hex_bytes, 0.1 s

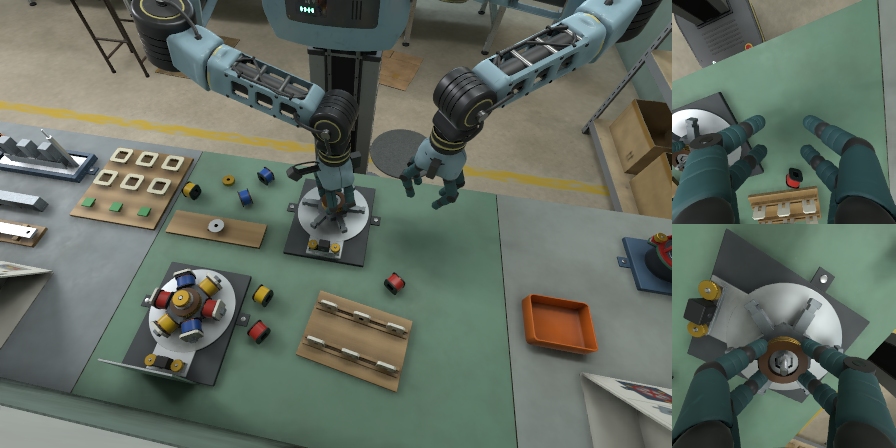R -3 585 429, -1 100 0, -33 0 94, 32, tips 19 -24 130, 19 25 131, -19 22 130, -19 -25 131. L 187 532 409, 0 100 1, 86 0 -52, 38, tips 19 27 131, 19 -27 131, -19 -27 131, -19 27 131. Base. Camera 647, 0 85 53, 100 0 0

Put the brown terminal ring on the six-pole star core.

800800800800800800D74800800800800800800800800800800800800800800800800800800A7B800800800800800800800800800800800800800800800
